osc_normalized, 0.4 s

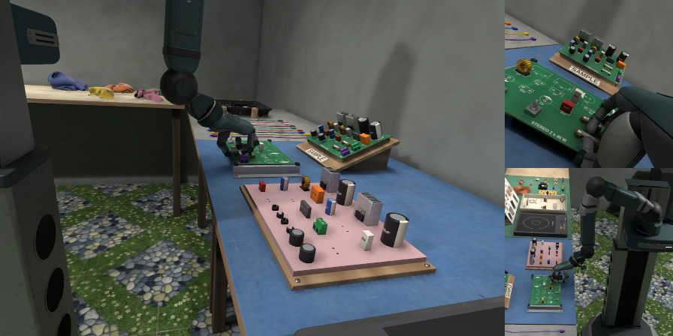R 196 -465 826, 26 -20 -95, -5 -98 19, 1, tips 17 35 105, 19 57 107, 7 45 63. Base. Camera -501 -318 1044, 92 -24 -33, -22 -97 8

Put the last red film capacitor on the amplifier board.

[0.000, 0.000, 0.019, 0.000, 0.000, 0.000, 0.92, 0.000, -0.009, 0.005, -0.008, 0.023, 0.005, 0.000, -0.002, 0.047, 0.000, 0.000, 0.000]
